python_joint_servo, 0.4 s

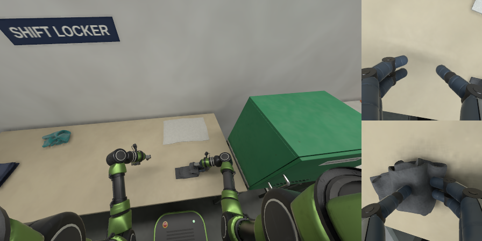R joints 17 -5 85 65 -93 78, 432 -161 828, 7 42 -90, -15 -89 -43, 30, tips 0 -25 145, 12 21 145, -12 24 146. L joints 11 -8 116 42 -92 93, 472 218 952, 26 1 -97, 20 -98 5, 45, tips 0 32 146, 12 -30 147, -12 -31 147. Torso joints 727. Base. Head -5 48. Camera 110 -7 1732, 67 -6 -74, -9 -100 0
right.servo_j([0.293, -0.080, 1.488, 1.128, -1.616, 1.370])
right.gripper.move(0.030)
right.move_thumb(0.000, -0.025, 0.145)
right.move_index(0.012, 0.021, 0.145)
right.move_middle(-0.012, 0.024, 0.146)
left.servo_j([0.201, -0.132, 2.022, 0.742, -1.604, 1.624])
left.gripper.move(0.045)
left.move_thumb(0.000, 0.032, 0.146)
left.move_index(0.012, -0.030, 0.147)
left.move_middle(-0.012, -0.031, 0.147)
torso.move(0.727)
base.move(0.000, 0.000, 0.000)
head.move(-0.087, 0.838)

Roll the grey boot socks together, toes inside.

right.servo_j([0.327, -0.061, 1.407, 1.224, -1.649, 1.306])
right.gripper.move(0.000)
right.move_thumb(0.000, -0.008, 0.140)
right.move_index(0.012, 0.010, 0.143)
right.move_middle(-0.012, 0.010, 0.143)
left.servo_j([0.201, -0.133, 2.025, 0.742, -1.605, 1.624])
left.move_thumb(0.000, 0.031, 0.146)
left.move_middle(-0.012, -0.030, 0.147)
head.move(-0.085, 0.838)
